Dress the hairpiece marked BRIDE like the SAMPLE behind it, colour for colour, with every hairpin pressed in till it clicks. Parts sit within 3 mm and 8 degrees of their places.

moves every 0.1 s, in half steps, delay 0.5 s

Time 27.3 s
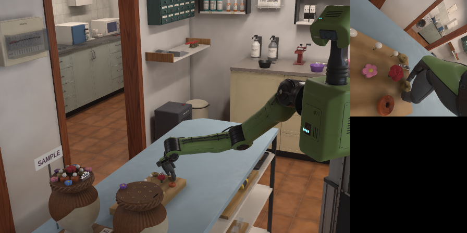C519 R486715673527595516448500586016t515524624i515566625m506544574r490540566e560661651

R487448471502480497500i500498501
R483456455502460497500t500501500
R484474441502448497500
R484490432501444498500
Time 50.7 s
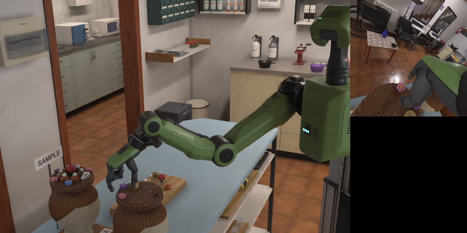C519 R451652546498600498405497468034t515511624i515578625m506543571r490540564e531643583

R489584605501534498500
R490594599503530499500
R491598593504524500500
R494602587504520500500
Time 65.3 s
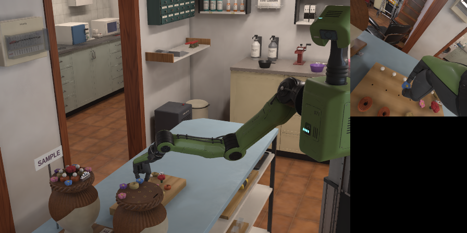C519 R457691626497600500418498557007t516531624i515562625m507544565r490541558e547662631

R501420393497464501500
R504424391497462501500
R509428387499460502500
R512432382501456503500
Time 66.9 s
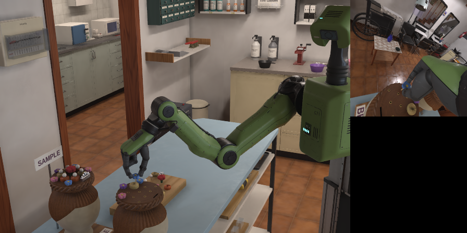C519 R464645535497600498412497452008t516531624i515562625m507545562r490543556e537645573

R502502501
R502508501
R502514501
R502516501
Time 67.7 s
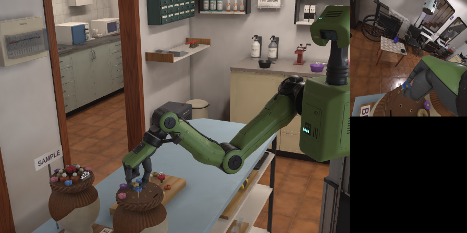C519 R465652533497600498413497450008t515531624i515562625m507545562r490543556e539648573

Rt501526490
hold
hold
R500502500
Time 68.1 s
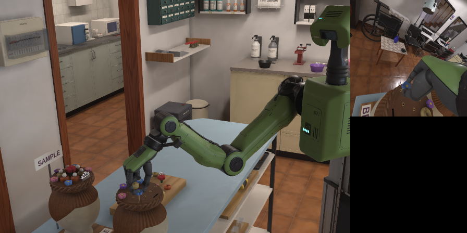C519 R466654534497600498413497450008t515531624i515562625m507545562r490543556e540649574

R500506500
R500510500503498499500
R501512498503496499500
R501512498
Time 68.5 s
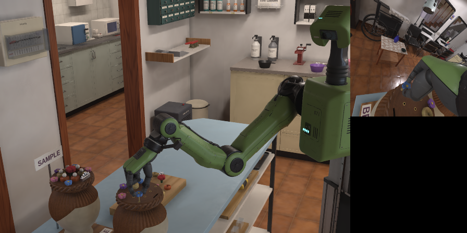C519 R465656534497600498413497450008t514531624i515562625m507545562r490543556e540650574

R500514500503498499500
R500516500
R500516500500500500500
R502516501
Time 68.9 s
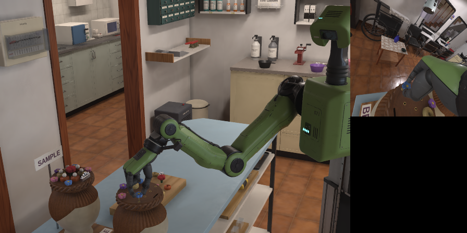C519 R465657534498600499414497449008t514531624i515562625m507545562r490543556e540650574

R500520500
R500522500
R500524500
R500522500
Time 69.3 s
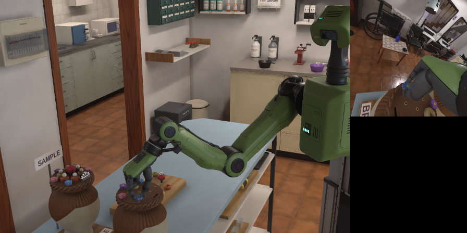C519 R465659533497600500415498448008t514531624i515562625m507545562r490543556e541651574

R500524500
R500528500
R499534502t505526490
R499538502
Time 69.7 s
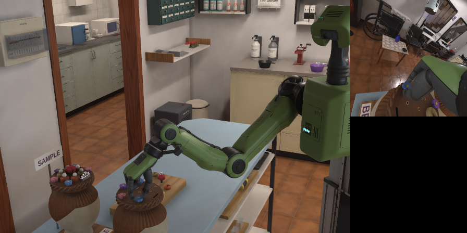C519 R465661533497600500415497448007t514531624i515562625m507545562r490543556e542652574

R496504500501500498500
hold
hold
hold
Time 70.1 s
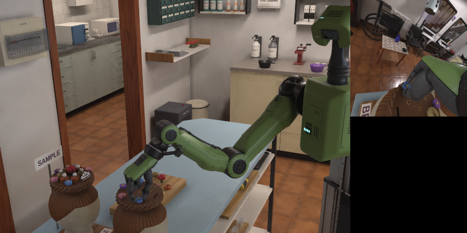C519 R466661533496600499415496448007t513532624i515563625m507545562r490543556e542652574

hold
Rt503528489i505475489
R502506501501500498500t501517495i502484495
Rt500503499i500497499
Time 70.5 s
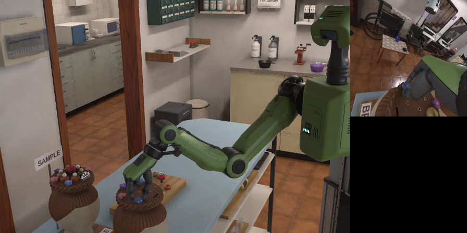C519 R465661533497600500415497448008t515531624i516562625m507545562r490543556e541652574

Rt500499500i500501500
Rt500497500i500502500
R500506500t500496500i500503500
Rt500492500i500505500m500500502r500499502
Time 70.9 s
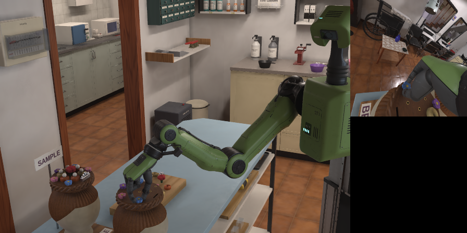C519 R465661533497600500415497448008t515531624i515562625m507545562r490543556e542652574

R500498500t500484501i500513500m500499505r500499505
R500478500t501482501i500510500m500499506r500499505
R497454512498506499500t501484501m500500506r500499506
R493438543497518498500t501497500m500500506r500499505
R487442576495532497500t500503500m500499505r500499504
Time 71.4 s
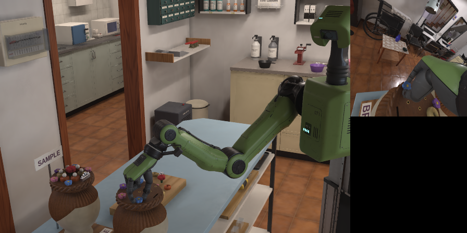C519 R465661533497600500415498448011t514530623i515566625m507545562r490543556e542652574

R482466608492548493500t500505500
R479494625492556490500
R482520629492558490500m500500501r500500501
R484538625493558491500
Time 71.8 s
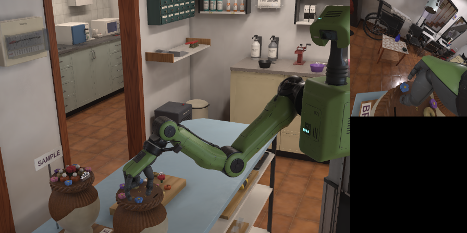C519 R465657534498600500414498449033t515513624i515577625m507544569r490541562e540650574

R486550622495556492500
R488560621498552492500
R492566619501548494500
R496570616503546495500
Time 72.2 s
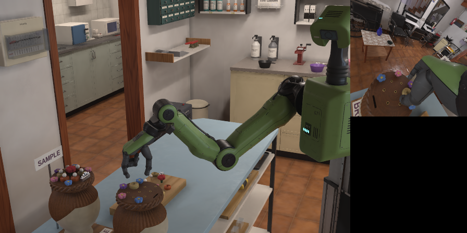C519 R462649555501600495402500479030t515515624i515577625m507543573r490540565e535649585

R499572611503544495500
R502574610505542496500
R507574609507538497500
R512574609507536500500
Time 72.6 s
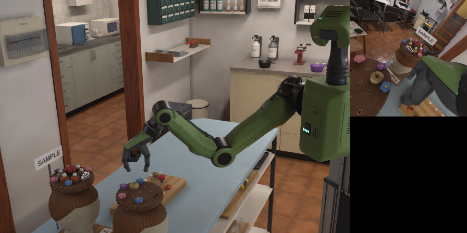C519 R459659580504599489402506520029t515516624i515577625m507544574r490540566e535655603

R516574610507534500500
R519572609510532499500
R524570608510528499500
R528568605510526499500
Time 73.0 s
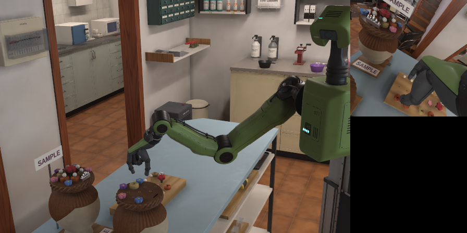C519 R459676607504599490416509554029t515516624i515577625m507544574r490540566e542660622

R531562600510524499500
R529552587510520499500
R524538565507514500500
R515524541505508499500
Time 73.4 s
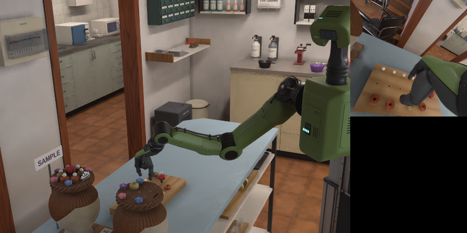C519 R462692630503600495432506573029t515516624i515577625m507544574r490540566e549662635

R508510518503504499500
hold
hold
hold
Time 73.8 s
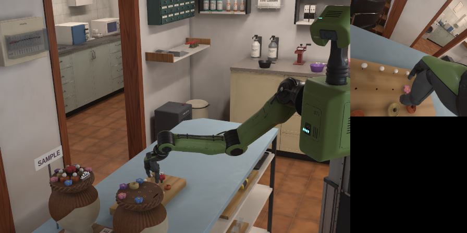C519 R468704648504600501444502583029t515516624i515577625m507544574r490540566e553662642

hold
R500512500502490501500t500502500i500498500
R499524502503482502500t500505500i500495500
R499532502503480502500
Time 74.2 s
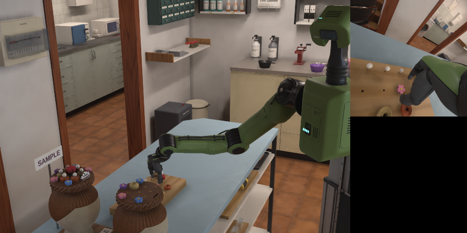C519 R470707654504600503448500585029t515516624i515577625m507544574r490540566e555662644

R500532500502482501500t500504500i500495500
R499526497502488501500t500504500i500495500
R499518497499494502500t500504500i500495500
Rt500504500i500495500
Rt500504500i500495500
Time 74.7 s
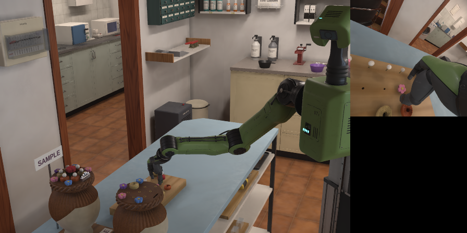C519 R470710654503600505441498580025t515518624i515574625m507544574r490540566e557663645

R501502503500500500500t500504500i500495500
Rt500505500i500495500
Rt500506500i500499500
Rt501506500
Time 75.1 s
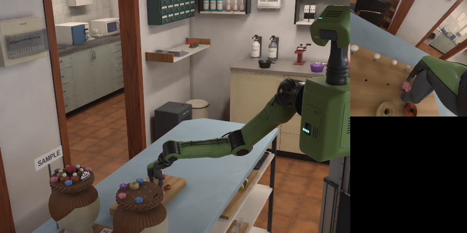C519 R469715654502600506435497576018t515523624i515568625m507544574r490540566e559664645

Rt501507500i500501500
Rt501507500
Rt501505500
Rt501512497i501488497m500500499r500500499
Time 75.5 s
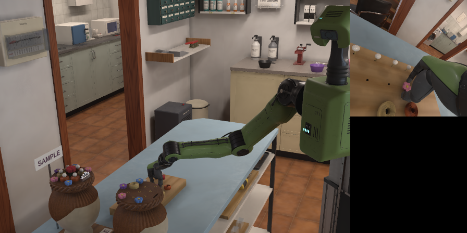C519 R469715654502600505434497575013t514525625i515564626m507544574r490540566e559664645

Rt503521492i504477492m500500497r500500497
Rt503529488i505470488
R502494504500502500500t504529488i505472488m500500497r500500497
R502476504500508500500i504472488m500500497r500500497
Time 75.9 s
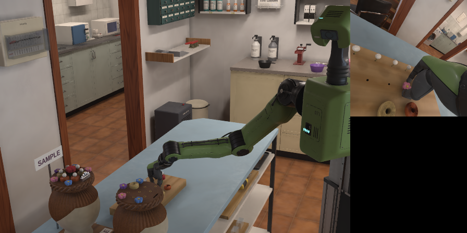C519 R469715654502600505434497575010t514529626i515566626m507544574r490540566e559664645

R499456502500512500500t506528489m500500497
R498440496500514500500m500500497r500500497
R492428479
R481414454497500501500m500500497r500501497
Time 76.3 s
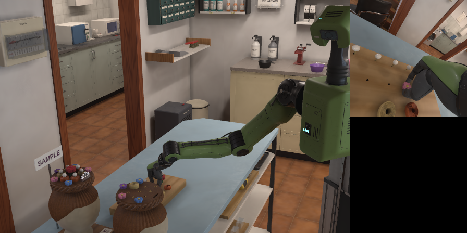C519 R470715654502600505435497576007t513531624i518563626m507544571r490541563e559664645

R474406434496490500500
R474404419494480499500m500500497r500501498
R476408411494474499500
R481412407496470500500m500501498r500501498
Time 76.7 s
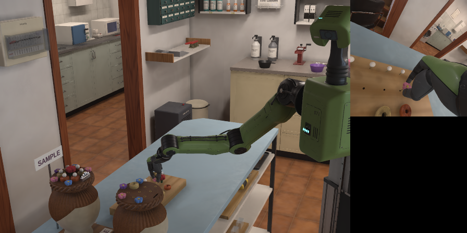C519 R469703652502600505441497581007t514531624i515562625m507544568r490541560e556662645

R486414406496466500500
R491414402497462501500
R495416399497460501500
R501420396499458502500
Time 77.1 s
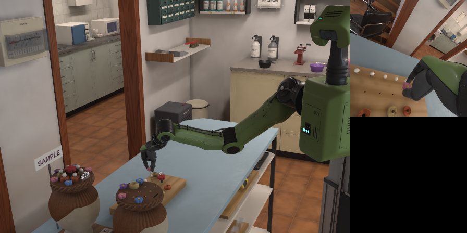C519 R463683636502600502432500573007t514531624i515562625m507544564r490542557e547659638

R510424394501454503500
R515428393502452504500
R520434388502450504500
R527440384502446504500
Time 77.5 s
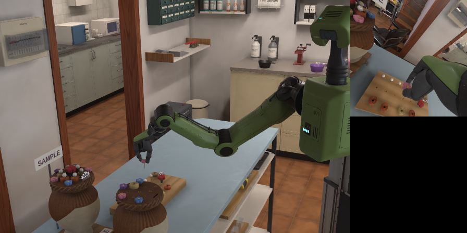C519 R461665616501600500414501552008t514531624i515562625m507545563r490543556e540656626

R536452382505444503500
R541468380505444503500
R544490384503446502500
R545516394503452499500
